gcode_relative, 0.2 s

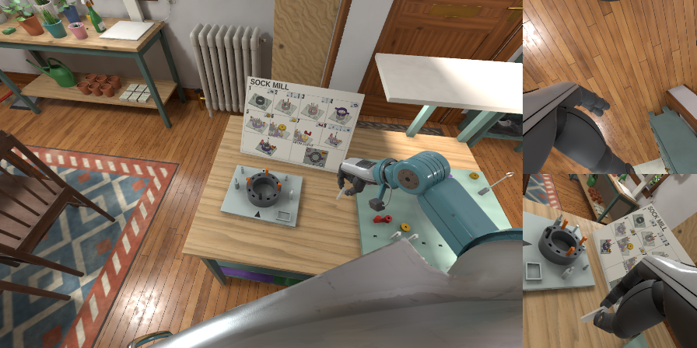R 328 -364 974, 2 -1 -100, 99 15 2, 2, tips 15 34 124, 16 56 126, 6 45 62. L -258 381 718, -95 20 -25, -27 -9 96, 96, tips 15 12 123, 21 -106 124, 4 -106 125. Base. Head -21 54. Camera 96 -26 1505, 55 -21 -81, -36 -93 0

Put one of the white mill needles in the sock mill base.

T1 G91 G1 X33.3 Y41.2 Z1.2 A0.1 B-0.1 C6.4 S0.0
